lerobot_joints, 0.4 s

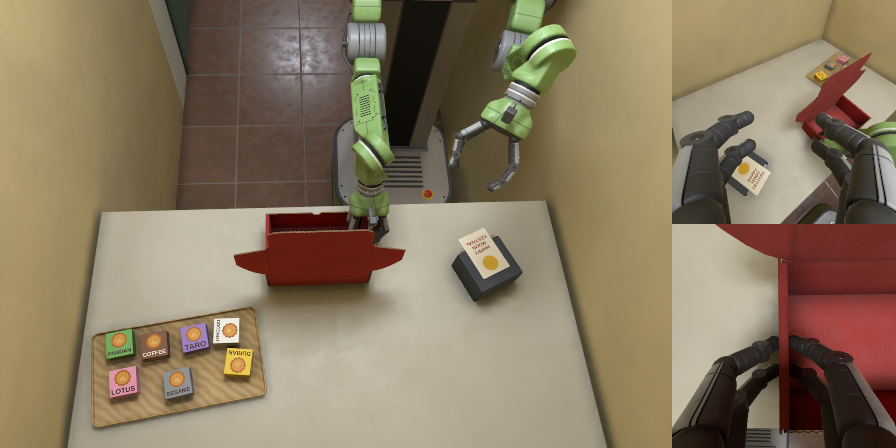R joints -1 -7 49 55 27 -88 114, 598 -190 60, 37 1 -93, 4 -100 0, 6, tips 18 -11 147, 18 11 148, -18 11 148, -18 -11 148. L joints -15 7 46 90 55 -117 117, 612 -12 389, 63 -44 -64, -57 -82 0, 68, tips 18 42 147, 18 -42 147, -18 -42 147, -18 42 147. Torso joints 777. Base. Camera 1154 -335 1288, -43 5 -90, 2 100 5
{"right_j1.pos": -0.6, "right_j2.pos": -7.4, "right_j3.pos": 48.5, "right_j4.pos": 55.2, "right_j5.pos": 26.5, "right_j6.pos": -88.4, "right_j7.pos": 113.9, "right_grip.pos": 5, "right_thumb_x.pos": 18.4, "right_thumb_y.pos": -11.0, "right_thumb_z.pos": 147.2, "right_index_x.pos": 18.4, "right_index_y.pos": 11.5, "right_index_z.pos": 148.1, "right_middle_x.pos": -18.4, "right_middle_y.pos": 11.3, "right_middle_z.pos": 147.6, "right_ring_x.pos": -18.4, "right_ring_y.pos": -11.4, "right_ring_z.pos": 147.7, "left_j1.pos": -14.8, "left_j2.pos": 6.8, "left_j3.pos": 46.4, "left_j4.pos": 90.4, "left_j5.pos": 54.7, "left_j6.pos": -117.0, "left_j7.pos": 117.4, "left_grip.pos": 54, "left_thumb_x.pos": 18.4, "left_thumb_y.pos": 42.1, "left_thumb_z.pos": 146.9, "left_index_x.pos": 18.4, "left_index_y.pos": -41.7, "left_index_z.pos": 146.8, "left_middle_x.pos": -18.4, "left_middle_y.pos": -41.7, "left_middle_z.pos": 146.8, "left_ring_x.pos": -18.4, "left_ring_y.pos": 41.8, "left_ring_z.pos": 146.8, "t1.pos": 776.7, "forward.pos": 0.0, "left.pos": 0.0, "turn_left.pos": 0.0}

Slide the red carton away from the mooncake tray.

{"right_j1.pos": -2.4, "right_j2.pos": -10.4, "right_j3.pos": 49.7, "right_j4.pos": 58.4, "right_j5.pos": 30.6, "right_j6.pos": -90.8, "right_j7.pos": 106.7, "right_grip.pos": 0, "right_thumb_x.pos": 18.4, "right_thumb_y.pos": 1.9, "right_thumb_z.pos": 140.7, "right_index_x.pos": 18.4, "right_index_y.pos": -10.2, "right_index_z.pos": 136.4, "right_middle_x.pos": -18.4, "right_middle_y.pos": -8.7, "right_middle_z.pos": 137.6, "right_ring_x.pos": -18.4, "right_ring_y.pos": 9.9, "right_ring_z.pos": 136.3, "left_j1.pos": -14.8, "left_j2.pos": 7.0, "left_j3.pos": 46.8, "left_j4.pos": 90.2, "left_j5.pos": 54.9, "left_j6.pos": -117.5, "left_j7.pos": 117.8, "left_grip.pos": 54, "left_thumb_x.pos": 18.4, "left_thumb_y.pos": 42.0, "left_thumb_z.pos": 146.9, "left_index_x.pos": 18.4, "left_index_y.pos": -42.0, "left_index_z.pos": 146.9, "left_middle_x.pos": -18.4, "left_middle_y.pos": -42.0, "left_middle_z.pos": 146.9, "left_ring_x.pos": -18.4, "left_ring_y.pos": 42.0, "left_ring_z.pos": 146.9, "t1.pos": 774.0, "forward.pos": 0.0, "left.pos": 0.0, "turn_left.pos": 0.0}
